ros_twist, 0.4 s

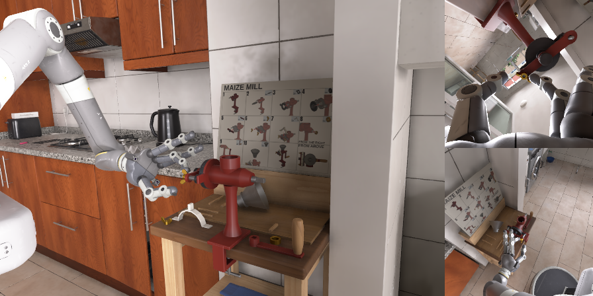R 535 11 163, 14 -98 -14, 70 -1 71, 44, tips 0 -34 176, 30 122 159, 0 33 179, -30 125 157. Base. Camera 10 -628 389, 73 66 -18, 66 -75 -4

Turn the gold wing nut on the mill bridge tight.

twist: {linear: {x: -0.079, y: -0.012, z: -0.024}, angular: {x: 0.00, y: 0.00, z: 0.00}}
gripper: {position: 0.047}
thumb: {thumb_x: 0.000, thumb_y: 0.000, thumb_z: 0.000}
index: {index_x: 0.000, index_y: 0.000, index_z: 0.000}
middle: {middle_x: 0.000, middle_y: 0.000, middle_z: 0.000}
ring: {ring_x: 0.000, ring_y: 0.000, ring_z: 0.000}
cmd_vel: {linear: {x: 0.000, y: 0.000}, angular: {z: 0.000}}
